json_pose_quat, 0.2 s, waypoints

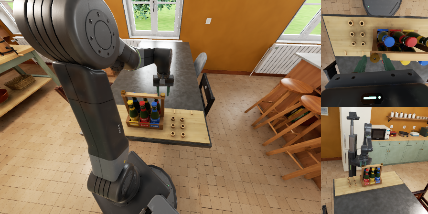R 200 -449 309, 0 0 -100, 75 66 0, 46. Base. Head -49 48. Camera -118 -62 745, 44 -50 -74, -75 -66 0
{"arm": {"position": [0.200, -0.449, 0.309], "rotation": [0.001, -0.410, -0.912, -0.002], "gripper": 0.046}, "base": [0.000, 0.000, 0.000], "head": [-0.853, 0.838]}

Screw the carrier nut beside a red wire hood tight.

{"arm": {"position": [0.199, -0.446, 0.344], "rotation": [0.001, -0.400, -0.917, -0.002]}, "head": [-0.850, 0.837]}
